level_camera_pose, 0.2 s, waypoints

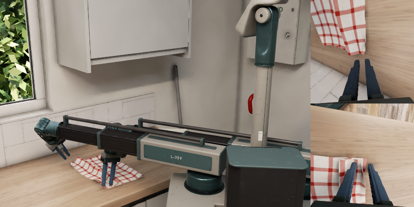R -216 812 1527, -15 97 -19, -77 -23 -59, 28. L -444 776 1743, 25 82 52, -67 53 -52, 12. Camera 1742, 0 28 96, 100 0 0
R446703632485597481423477441028 L389694686525582552433553448012

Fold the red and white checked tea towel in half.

R446703632489598481423480440028
